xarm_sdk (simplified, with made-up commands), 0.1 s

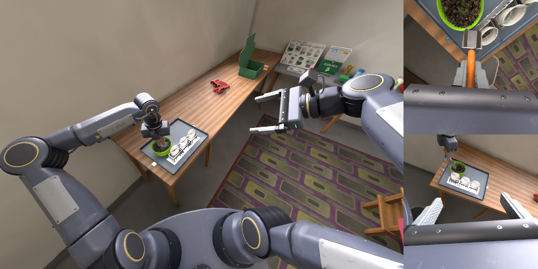R 348 -229 434, 53 61 -59, 84 -42 33, 110. L 468 127 200, 1 -2 -100, -2 -100 2, 13. Base. Camera 49 11 719, 64 -13 -76, -17 -98 2
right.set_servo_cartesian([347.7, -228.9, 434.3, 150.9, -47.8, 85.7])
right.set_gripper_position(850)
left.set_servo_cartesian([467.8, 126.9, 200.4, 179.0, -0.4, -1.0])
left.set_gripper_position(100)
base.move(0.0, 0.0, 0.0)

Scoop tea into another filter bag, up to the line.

right.set_servo_cartesian([347.7, -229.0, 434.2, 151.0, -47.9, 85.6])
left.set_servo_cartesian([471.4, 149.2, 200.2, 179.5, -1.2, -10.4])
left.set_gripper_position(1)
base.move(0.1, -0.2, 0.0)
